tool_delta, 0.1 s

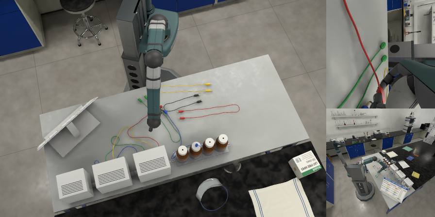R -75 1918 870, 51 76 40, -61 0 79, 3, tips 19 33 107, 18 55 110, 6 45 62. Base. Camera 1943, -3 91 41, 100 3 0

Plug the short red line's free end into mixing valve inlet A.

R499500499500499498497t500508495i503486492m500500500
